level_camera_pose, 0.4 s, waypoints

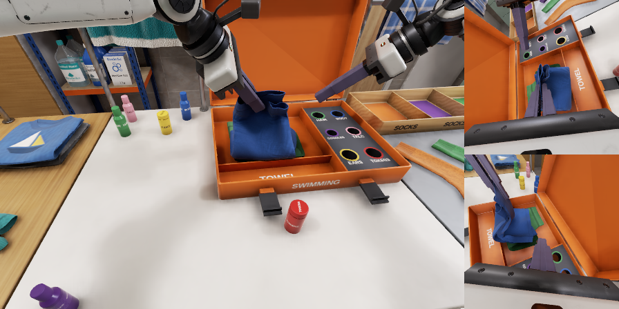R 227 250 500, -62 74 27, 40 0 92, 0. L 56 233 428, 52 78 34, 10 33 -94, 5. Base. Head -5 42. Camera 1178, 0 67 74, 100 0 0
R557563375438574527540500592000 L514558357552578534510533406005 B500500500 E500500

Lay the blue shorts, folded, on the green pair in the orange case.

L512568367551582526513522403000
